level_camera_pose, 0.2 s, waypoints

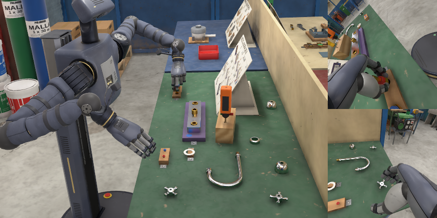R -108 665 1124, 32 86 39, 77 0 -64, 70, tips 15 4 125, 21 89 125, 4 89 125, -13 89 121, -27 90 109. L 18 796 1896, 0 100 0, 7 0 100, 14, tips 15 -34 124, 24 -58 125, 6 -67 125, -10 -40 61, -21 -40 55. Base. Camera 838, -2 43 90, 100 6 0
R473666531532586539577500436070t500500500i500500500m500500500r500500500l500500500 L504699724500600500507500600014t500500500i500500500m500500500r500500500l500500500 B500500500

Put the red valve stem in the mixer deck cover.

R473666531532586539577500436071l500501500 L504696724500600500507500600000t502485495i498508497m500508497r500499497l500500499
